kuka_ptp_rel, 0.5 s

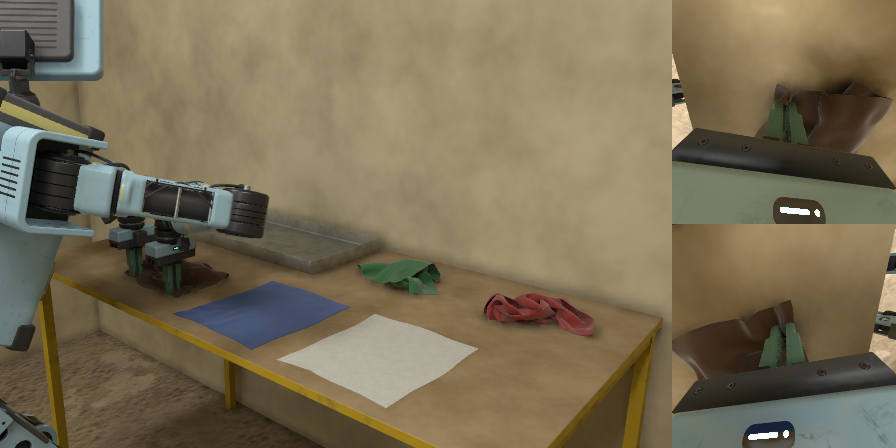R joints 101 33 -96 121 72 -85 -1, 379 -104 813, 0 0 -100, -100 0 0, 8. L joints 103 28 -97 116 73 -84 0, 389 75 813, 0 -1 -100, 100 0 0, 6. Torso joints 406. Base. Camera -471 -1357 1366, 73 63 -26, 65 -76 1

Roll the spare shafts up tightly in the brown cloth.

R: PTP_REL {A1 -0.05, A2 -0.05, A3 0.01, A4 0.11, A5 -0.17, A6 0.01, A7 0.14}
R: GRIP(0.0)
L: PTP_REL {A1 0.00, A2 0.03, A3 0.01, A4 0.03, A5 -0.06, A6 0.01, A7 -0.06}
L: GRIP(0.0)
